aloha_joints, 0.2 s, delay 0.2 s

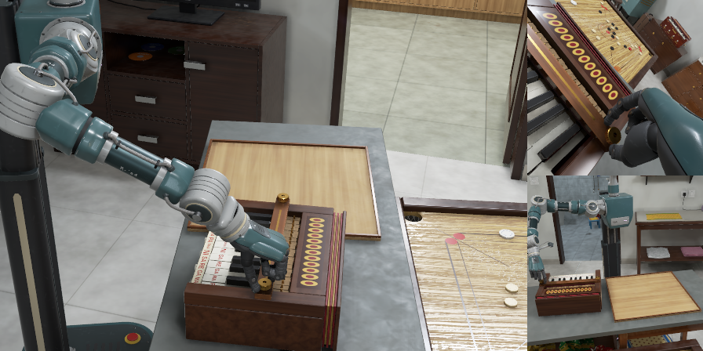R joints 32 103 -60 91 123 -28 -32, 418 -562 147, 1 -1 -100, 100 9 1, 9, tips 3 30 124, 28 63 126, 6 45 69, -10 42 62, -22 41 56. Torso joints 729. Base. Camera 259 -1616 960, 12 86 -49, 99 -13 2
[0.554, 1.806, -1.049, 1.591, 2.141, -0.483, -0.563, 0.10, 0.003, 0.030, 0.124, 0.028, 0.063, 0.126, 0.006, 0.045, 0.069, -0.010, 0.042, 0.062, -0.022, 0.041, 0.056, 0.729, 0.000, 0.000, 0.000]

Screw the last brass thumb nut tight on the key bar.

[0.554, 1.806, -1.049, 1.591, 2.141, -0.483, -0.562, 0.00, 0.011, 0.047, 0.122, 0.023, 0.046, 0.122, 0.006, 0.045, 0.068, -0.010, 0.042, 0.062, -0.022, 0.041, 0.056, 0.729, 0.000, 0.000, 0.000]
